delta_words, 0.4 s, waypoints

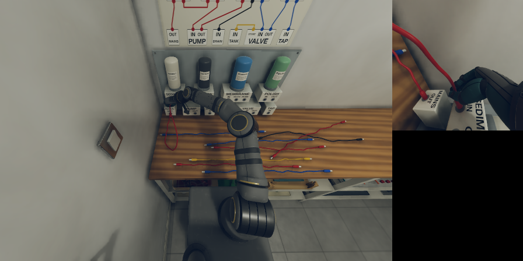R -159 540 622, -15 84 52, -99 -17 -2, 0, tips 16 35 103, 19 45 105, 6 48 105. Base. Head 0 52. Camera 1536, 0 79 62, 100 0 0

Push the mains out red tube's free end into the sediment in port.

R right 3 away 11 cw 1 open 1t498506498i500498499m499493497
